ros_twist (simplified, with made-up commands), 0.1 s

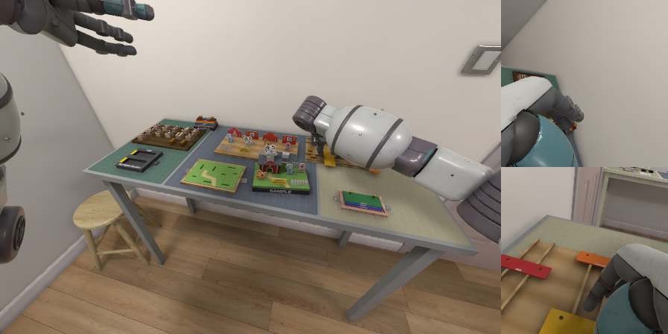R 908 -222 39, 39 -5 -92, -12 -99 0, 29, tips 21 24 153, 22 92 155, 9 54 92. L 657 300 446, 76 -62 -21, -54 -77 33, 119, tips 21 14 152, 30 -130 154, 6 -130 154. Base. Camera 250 12 454, 78 11 -62, 14 -99 0

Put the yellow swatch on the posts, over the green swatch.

right_twist: {linear: {x: 0.009, y: -0.003, z: -0.043}, angular: {x: 0.00, y: 0.00, z: 0.00}}
right_gripper: {position: 0.029}
right_thumb: {thumb_x: 0.000, thumb_y: 0.000, thumb_z: 0.000}
right_index: {index_x: 0.000, index_y: 0.000, index_z: 0.000}
right_middle: {middle_x: 0.000, middle_y: 0.000, middle_z: 0.000}
left_twist: {linear: {x: 0.000, y: 0.000, z: 0.000}, angular: {x: 0.00, y: 0.00, z: 0.00}}
left_gripper: {position: 0.119}
left_thumb: {thumb_x: 0.000, thumb_y: 0.000, thumb_z: 0.000}
left_index: {index_x: 0.000, index_y: 0.000, index_z: 0.000}
left_middle: {middle_x: 0.000, middle_y: 0.000, middle_z: 0.000}
cmd_vel: {linear: {x: 0.000, y: 0.000}, angular: {z: 0.00}}
